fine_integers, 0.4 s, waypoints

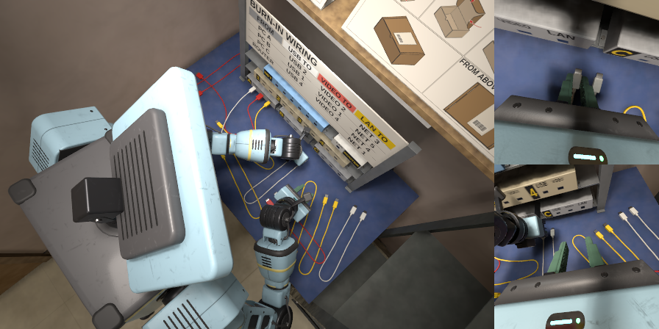R 454 -203 145, 76 -1 -65, 1 -100 2, 33. L 576 -63 15, 37 0 -93, -2 -100 0, 15. Base. Camera 168 -220 1166, 19 21 -96, 76 -65 0
45381,-20264,14484,28450,200,13028,3294,57561,-6253,1486,-30859,319,-5871,1528,0,0,0

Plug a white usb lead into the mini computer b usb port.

45395,-20269,14439,28456,201,13018,3294,57453,-5787,2685,-30859,318,-5832,0,20,-3,-2
